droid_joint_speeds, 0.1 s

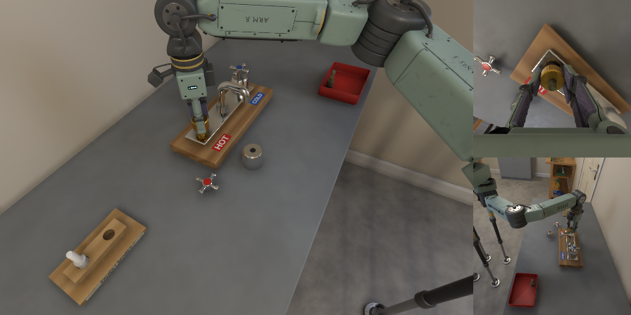R joints 44 98 -85 84 -83 96 -7, 799 -18 842, 0 0 -100, 73 -68 0, 39. Torso joints 572. Base. Camera 445 286 1243, 40 -50 -77, -80 -60 -3

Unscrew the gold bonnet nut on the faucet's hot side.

[0.00, -0.04, 0.05, 0.01, -0.05, 0.05, -2.12, 0.75, 0.000, 0.000, 0.000, 0.00]
